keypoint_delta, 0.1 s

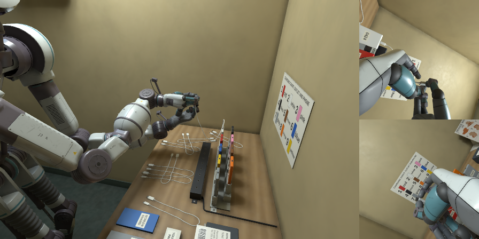R 94 351 992, 90 1 44, 44 0 -90, 2, tips 25 42 134, 27 73 135, 9 56 78. L 72 389 1003, 33 -86 -38, -91 -19 -36, 12, tips 22 -35 153, 23 -81 155, 9 -55 93. Base. Camera 718, 1 44 90, 100 -2 0

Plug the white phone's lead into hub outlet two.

R500500500502499496498499504t501508496i501493497m500500500 L511489492508501504500500501t500498499i501504500m500501499 B500500500
